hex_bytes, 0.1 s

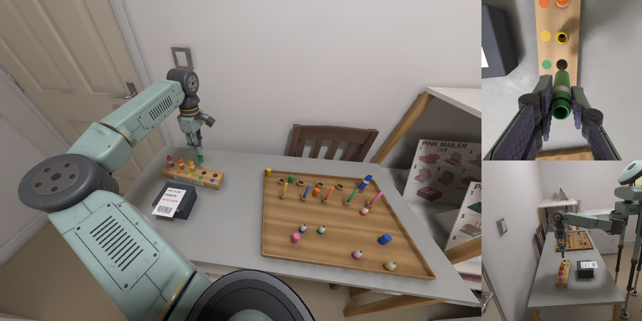R -170 393 509, 0 100 0, 28 0 96, 20. Base. Camera 580, 0 67 74, 100 0 0

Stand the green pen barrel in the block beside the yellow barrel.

8097FD81A800800800DF5800800800
